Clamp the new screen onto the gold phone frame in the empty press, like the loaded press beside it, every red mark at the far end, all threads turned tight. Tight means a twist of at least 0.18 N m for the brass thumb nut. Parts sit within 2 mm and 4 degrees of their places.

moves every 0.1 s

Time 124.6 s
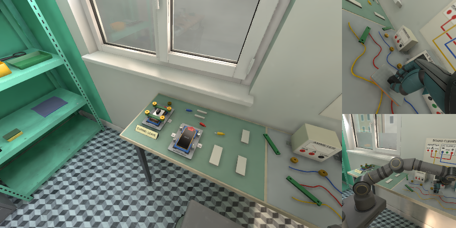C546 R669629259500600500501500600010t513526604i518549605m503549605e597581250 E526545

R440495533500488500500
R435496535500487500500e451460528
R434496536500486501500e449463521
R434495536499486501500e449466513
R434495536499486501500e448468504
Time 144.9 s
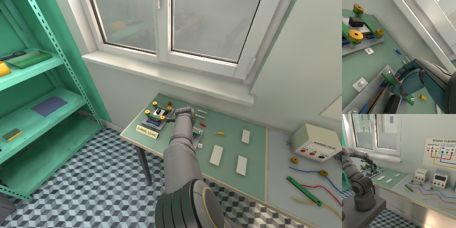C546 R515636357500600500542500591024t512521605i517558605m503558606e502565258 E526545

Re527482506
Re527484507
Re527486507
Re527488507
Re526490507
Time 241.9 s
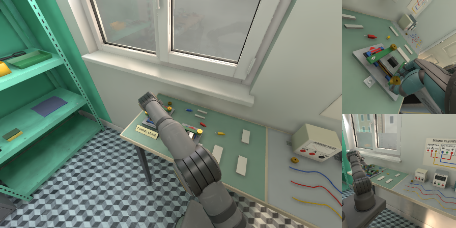C546 R499634343500600500593500464021t514522604i517557606m504555605e509577280 E526545

R501499500500459500500t500498500i500502500m500503500
R500499500500443500500t500497500i500503500m500503500
R500499500500431500500t499496500i500504500m500505500
R500499499500425500500t499498500i500503500
R500500499500423500500m500502500
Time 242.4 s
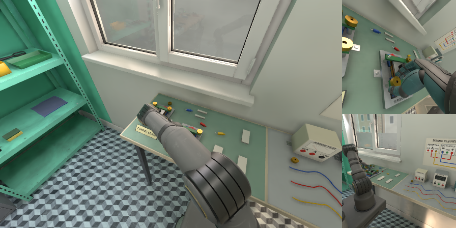C546 R500633343500600500592500540030t514518604i517561606m503560605e515562266 E526545

R500500499500422500500
R500500499500425500500i500499500
R500500498500430501500
R500500498500435501500
R501500499501444501500
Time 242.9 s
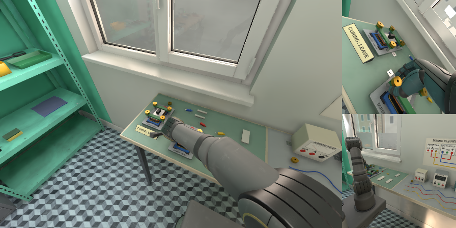C546 R499634342500600499511501599030t513518604i517561606m503561605e531551254 E526545

R502499501501451501500e525497502
R503499502501457501500
R503498502500458500500
R501499502500456501500
R500498502500452501500
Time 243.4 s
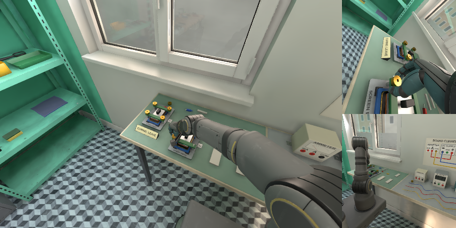C546 R499634342502600499447502585030t513518604i517561606m503561605e540551257 E526545

R500498501500446502500
R500498501500437502500
R500498501500429502500
R501499501500424501500
R502500501500423501500
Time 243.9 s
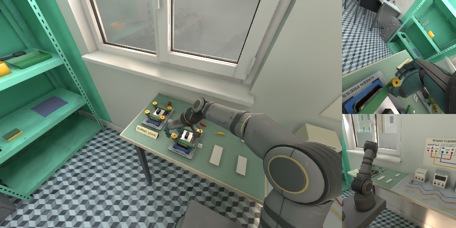C546 R499633343501600500401501512030t513518604i517561606m503561605e550559273 E526545

R503500500500423500500
R504501500500430500500
R503501500500452500500
hold
hold
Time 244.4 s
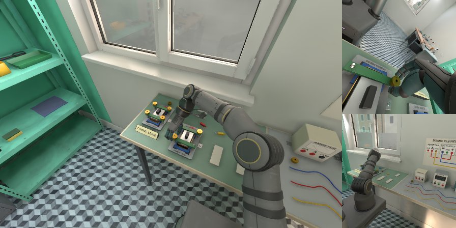C546 R499634343500600500425500434030t513518604i517561606m503561605e547576290 E526545

hold
hold
Rt500504500i501495500m500496500
Rt500505500i501494500m500495500
Ri500494500m500495500
Rt499504500i500493500m500495500
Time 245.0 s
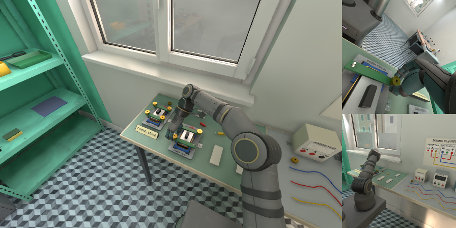C546 R499634343500600500426500433023t513521605i518556606m504556605e546577291 E526545

Rt499499500i500499500m500495500
Ri500499499m500495500
Rt501509498i499492498m500498499
Rt502520494i499485495m500496497
Rt502521493i499485495m500495497
Rt502520494i499485495
R501499500500503500500
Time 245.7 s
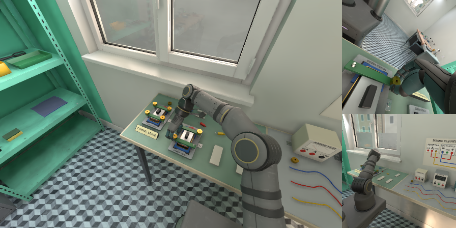C546 R499634343500600500426500433018t513523604i518554606m503553605e546577291 E526545

R501499500500516500500
R500499500500531500500t501519494
R500499500500548500500t501520494i499484495
R500499500500559500500t502521493i499483494m501494498
R500499500500565500500t502519494i499485495m501495498
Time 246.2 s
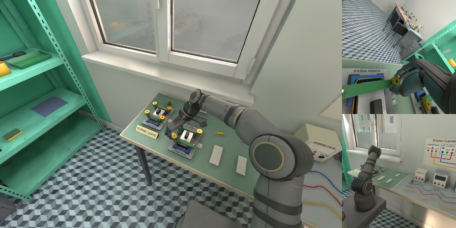C546 R499634343501600500402501481018t513522605i518553606m503553605e551567283 E526545

R501499500500567500500t502521493
R501499500500568500500t502524492i499484494m500495498
R501500500501566500500t503526490i499482493m500494497
R501500500501561500500t504528489i499481492m500493497
R501500500501556500500t505527489
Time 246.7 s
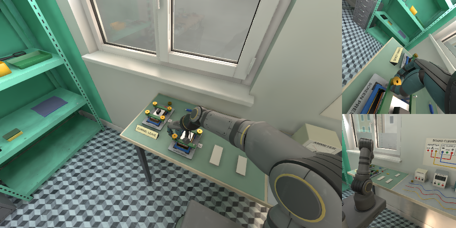C546 R499634343501600500426501568018t511523604i516554606m503553605e545553263 E526545

R502499500501551501500m501492497
R501499500501546501500t505526490i501480492
R501499500500543501500
R500500500500544500500e474499489
R500500500500548500500
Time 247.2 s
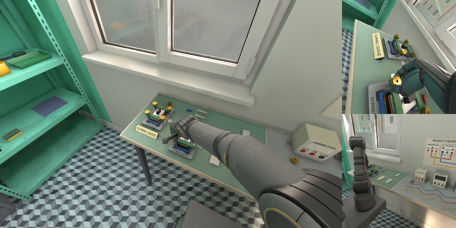C546 R499634343499600499483501599017t511524604i518554606m503554605e536550254 E526545

R500499500501553499500
R501499501501560499500e465509506
R501499501501563498500
R501499500501560498500
R501499500500554498500
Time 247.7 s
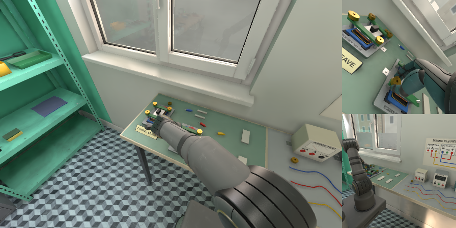C546 R499634343499600500561500579017t511524604i518554606m504554605e522554257 E526545

R501499500500548499500
R501499499500545499500
R501499499500544499500t507525490
R501499499499544500500t507523492i499481493
R501499499499544500500t508524491
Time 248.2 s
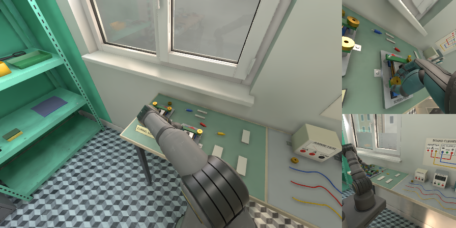C546 R499634343500600500597500526017t510524604i519553606m504554605e511563266 E526545

R501499499500544500500t508525490i498480492m500490496
R501499499500544500500
R501499499500542500500t509526490
R500500498499531500500
hold
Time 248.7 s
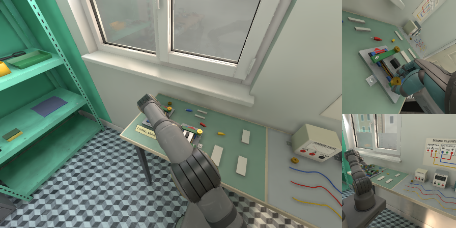C546 R500634343501600500596500471017t508524604i519553606m503555605e507576277 E526545

Rt512526490
hold
R500499497500501501500t514526489
hold
hold
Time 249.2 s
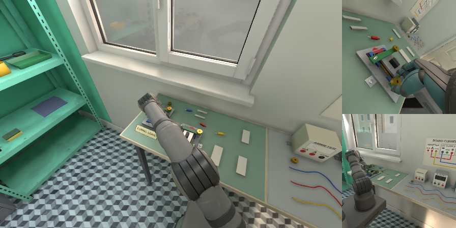C546 R500634343500600500595500468017t509524604i519553606m503555605e507577278 E526545

hold
R500499498500498500500t508515496i498489497m500494498
R499499498500493500500t500501500i500499500m500499500
R499499498500482500500t500499500i500501500m500501500
R500500498499470500500t500499500i500501500m500502500
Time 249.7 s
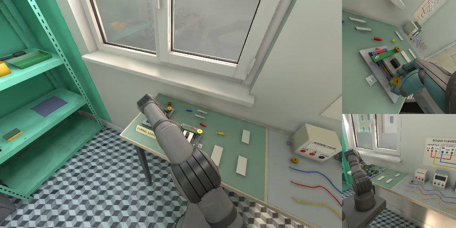C546 R499634343500600501598500479021t509522604i520555606m503556606e507575277 E526545

R500499499500458500500t500498500i500501500m500502500
R500499499500451500500t500497500i500501500m500503500
R500499499500447500500t501494500i499506499m500505500
R500500499500447500500t502496500i499507499m500503500
R500500500500447500500t502498500i498505499
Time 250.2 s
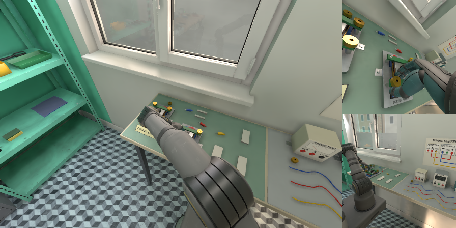C546 R499634343500600500589500546031t511517604i519561606m503561606e512562265 E526545

R501500500500450500500t502500500i499501500
R500499499500464500500
R501499499500480500500
Ri500499500
hold
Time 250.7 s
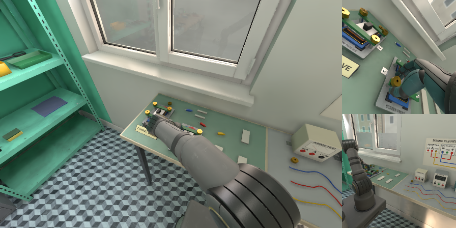C546 R499634343500600500564500577031t512517604i518561606m503561606e520555258 E526545

hold
Rt501503501i500496500m500496500
R502499501t501505500i500494500m500494500
Ri500494500m500494500
Rt500506500i500494500m500494500
Ri500499500m500494500
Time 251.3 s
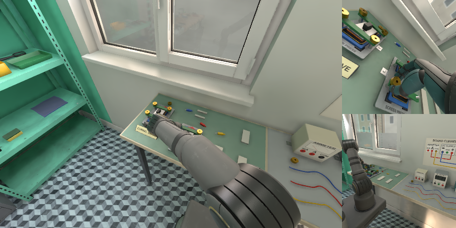C546 R499634343500600500564500577022t513521605i518556606m503555606e520555258 E526545

Rt500506498i500495498m500497498
R501500500t502518494i499487496m501494497
Rt503526489i499482493m501491495
hold
Rt504527489i499481493m500489496
Rt504529488i498480492m500488495
R501499500500502500500i498480492
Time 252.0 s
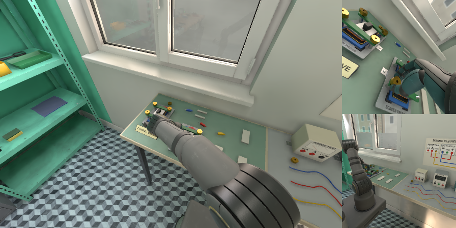C546 R499634343500600500564500577017t512523604i518554605m503554605e520555258 E526545

R502499500500511500500m501489495
R502499499500522500500
R501499500500531500500
R501499499500535500500
R502499499500536500500
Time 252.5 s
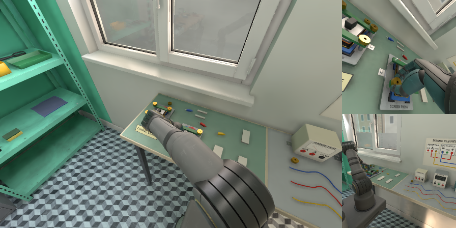C546 R499634344500600500583500555018t511523604i516553605m503554605e515559262 E526545

R502499498500535500500
R502500498500535500500t508530488i500482493
R502500498499534500500
R501499497499525500500
Rt513530487m500487495
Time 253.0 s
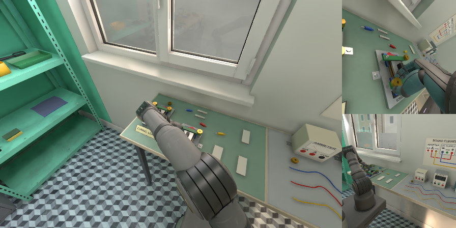C546 R500634344500600500599500512016t505524603i518551605m504555606e509568270 E526545

hold
Rt517530487i499484493
hold
hold
R501499498500507500500t509516496i497492497m501493498
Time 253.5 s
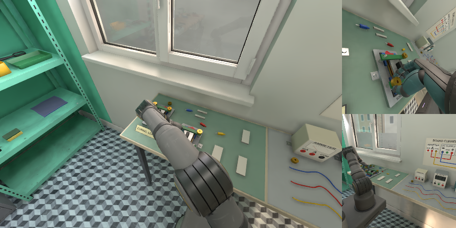C546 R499634343501600500600499508015t507525603i521551605m502555606e509568271 E526545

R501499499500514500500t498500500i498499500m501500500
R501499499500522500500t498498500i498500500m500501500
R501500498500528501500t499498500i499501500m500502500
R501500499500532501500t501498499i499501499m500503499
R501500499500531501500t501497500i499501499m500503500
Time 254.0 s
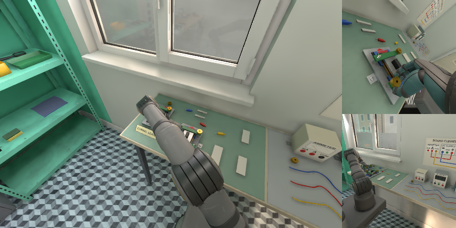C546 R499634343500600501598500478021t504522603i520555606m503557606e507574276 E526545

R501500500499523500500t503495500i499506499m500505499
Rt505496501i499506500m500503500
Rt506497501i498506500
R501499500500501500500t505499501i499502500m501500500
hold
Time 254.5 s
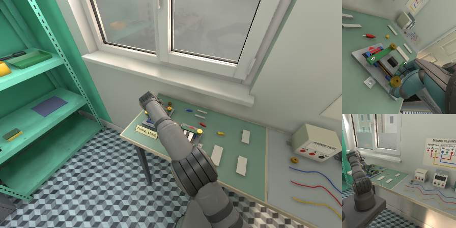C546 R499634343500600500591500459032t510517604i518562605m503561605e507580281 E526545

Rt502501500i500499500
R503491499t501497500i500503500m500504500
R508477499
R522470496500501500500m500503500
R544474492500503500500
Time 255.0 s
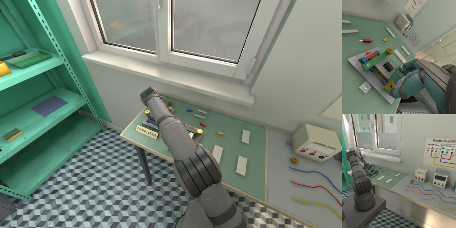C546 R503627343500600500591500459037t512515604i518564605m504565605e509577280 E526545

R562484488500504500500
R573493487500504500500
R577497486500504500500
R578499486500504500500
R578501485500505500500
